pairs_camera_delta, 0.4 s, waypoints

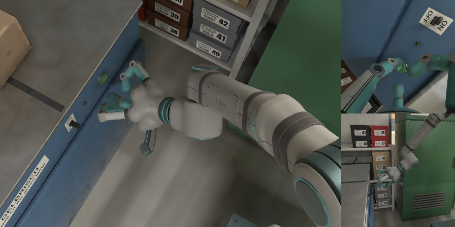R -143 -42 1087, -75 -19 64, -46 -55 -70, 19, tips 0 1 179, 25 14 132, -25 14 132. Camera 1695, 4 -34 -94

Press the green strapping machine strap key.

position x=+5 y=-30 z=+11 rotation rx=+0.0 ry=+0.3 rz=+0.2 thumb thumb_x=+0 thumb_y=-1 thumb_z=+0 index index_x=+0 index_y=+0 index_z=+1 middle middle_x=+0 middle_y=+0 middle_z=+0
